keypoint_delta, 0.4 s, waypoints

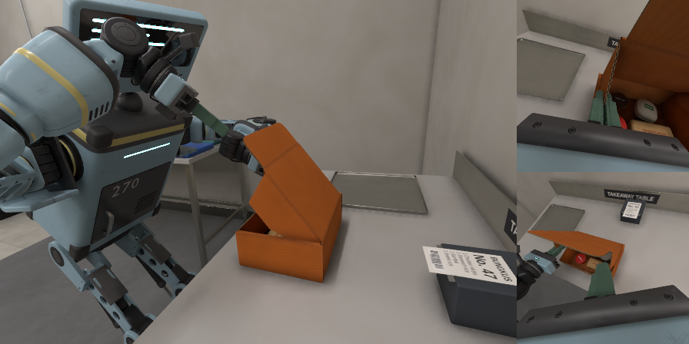R -76 68 510, 69 71 10, 16 -1 -99, 0. L 83 240 724, 84 41 -36, -39 -1 -92, 2. Base. Camera 376, -2 30 95, 100 8 0

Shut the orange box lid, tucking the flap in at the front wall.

R567468548497503507499503498 L501500499500505504496505495 B500500500
